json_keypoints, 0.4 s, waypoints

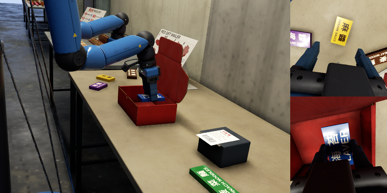R 476 -73 94, 20 -1 -98, -1 -100 0, 56. L 458 435 118, -14 15 -98, 74 67 0, 86. Base. Camera -30 -1183 503, 38 87 -32, 92 -37 8
{"right": {"points": [451.4, -72.0, 211.1, 476.1, -34.8, 93.4, 475.1, -110.4, 93.6]}, "left": {"points": [474.9, 416.8, 235.1, 496.7, 470.9, 117.7, 418.5, 399.5, 118.0]}, "base": [0.0, 0.0, 0.000]}

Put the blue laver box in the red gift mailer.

{"right": {"points": [455.5, -71.8, 151.0, 480.5, -39.1, 33.5, 479.6, -105.4, 33.5]}, "left": {"points": [475.0, 416.6, 235.3, 496.8, 470.7, 117.8, 418.6, 399.4, 118.1]}, "base": [0.2, -0.2, 0.000]}
